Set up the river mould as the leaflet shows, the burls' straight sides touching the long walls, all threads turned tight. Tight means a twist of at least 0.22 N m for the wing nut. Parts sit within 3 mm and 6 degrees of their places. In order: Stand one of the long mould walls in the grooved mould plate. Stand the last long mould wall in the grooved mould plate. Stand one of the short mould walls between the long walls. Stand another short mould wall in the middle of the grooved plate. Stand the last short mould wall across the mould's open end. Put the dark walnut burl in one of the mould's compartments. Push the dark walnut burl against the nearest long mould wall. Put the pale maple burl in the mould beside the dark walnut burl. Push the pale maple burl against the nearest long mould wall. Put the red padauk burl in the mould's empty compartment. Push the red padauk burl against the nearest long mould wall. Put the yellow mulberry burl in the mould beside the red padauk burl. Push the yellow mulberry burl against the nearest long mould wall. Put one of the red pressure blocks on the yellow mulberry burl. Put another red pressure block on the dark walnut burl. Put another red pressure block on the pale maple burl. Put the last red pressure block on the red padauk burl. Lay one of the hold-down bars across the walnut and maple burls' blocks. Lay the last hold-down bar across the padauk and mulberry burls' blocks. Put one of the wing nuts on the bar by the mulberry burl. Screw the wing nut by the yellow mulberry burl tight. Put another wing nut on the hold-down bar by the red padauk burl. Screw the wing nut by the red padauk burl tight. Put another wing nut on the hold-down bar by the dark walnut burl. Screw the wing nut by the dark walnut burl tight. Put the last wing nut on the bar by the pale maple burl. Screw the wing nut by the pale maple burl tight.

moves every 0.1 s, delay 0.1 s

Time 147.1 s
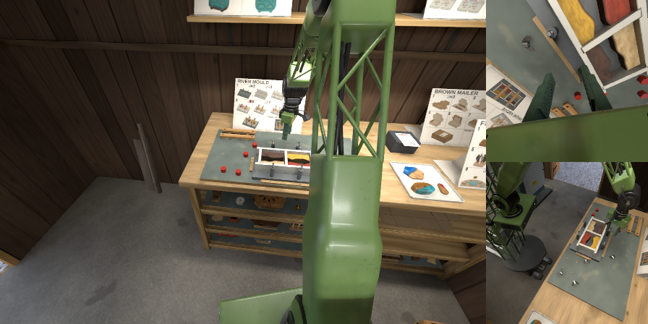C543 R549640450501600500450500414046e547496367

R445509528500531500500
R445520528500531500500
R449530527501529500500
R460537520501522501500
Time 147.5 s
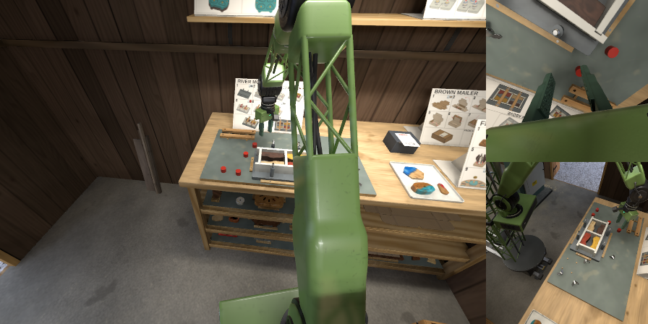C543 R525646462501600499417500445046e534504376

R474536513501514501500
R488526506500507501500
R496514502
R501505500
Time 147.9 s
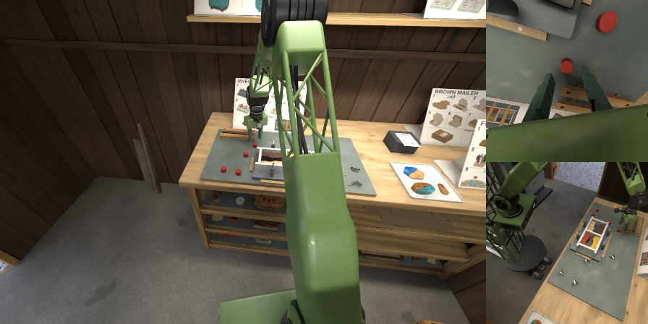C543 R515659467500600499408500461046e526514386

R501502500501500500500
hold
hold
R500504500
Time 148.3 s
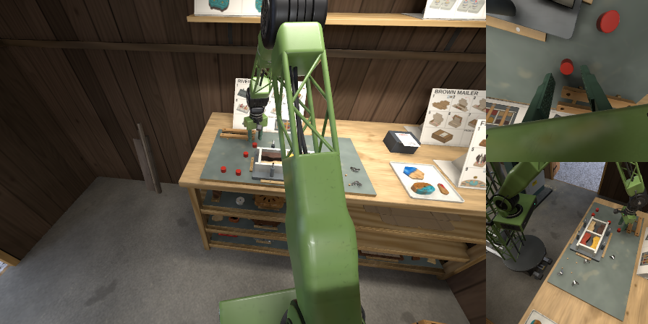C543 R515660467500600500408500461046e526514387

R500509499
R500517499
R500522499
R500520500
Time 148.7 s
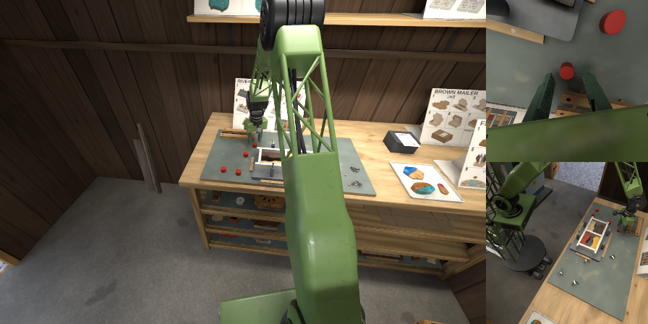C542 R515665467500600500408500461046e526516389

R500513500
hold
R500502500500500500460
R500501500500500500460
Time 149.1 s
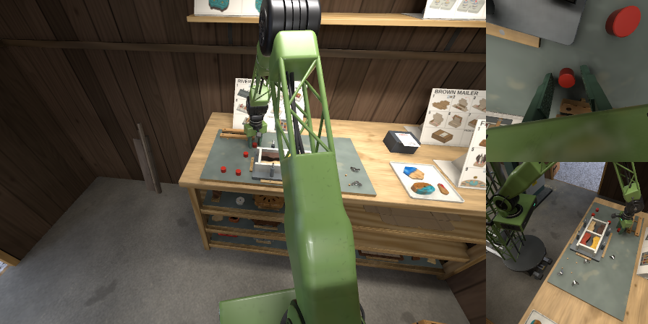C543 R515670467500600500408500461046e526519391

R500500500500500500460
R500500500500500500465
hold
hold
